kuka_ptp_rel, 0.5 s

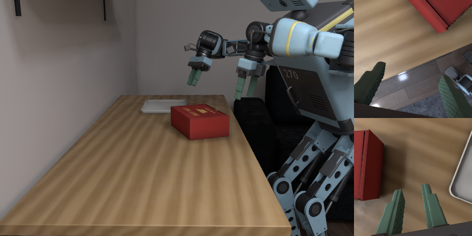R joints 106 61 -69 128 69 -80 52, 503 -231 154, 46 17 -87, 26 -97 -6, 25. L joints 125 54 -84 120 92 -87 10, 475 210 175, 17 -14 -98, -83 -56 -6, 75. Torso joints 360. Base. Camera 1072 1325 404, -30 -92 -24, -95 31 -1

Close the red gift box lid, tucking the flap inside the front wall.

END
